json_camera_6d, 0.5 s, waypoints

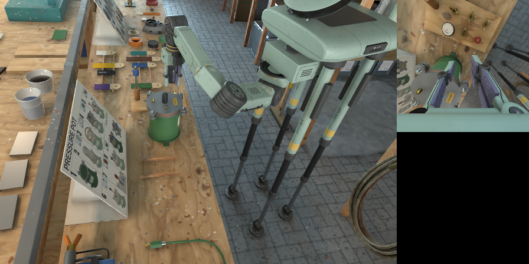R -115 -217 1250, -14 72 68, 85 -27 46, 34. Base. Camera 879, 10 -73 -67
{"arm": {"position": [-0.115, -0.217, 1.250], "rotation": [-0.510, -0.636, 0.578, 0.849, -0.267, 0.455], "gripper": 0.034}, "base": [0.000, 0.000, 0.000]}

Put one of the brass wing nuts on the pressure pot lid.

{"arm": {"position": [-0.111, -0.215, 1.414], "rotation": [-0.061, -0.684, 0.727, 0.994, 0.028, 0.110], "gripper": 0.034}, "base": [0.000, 0.000, 0.000]}
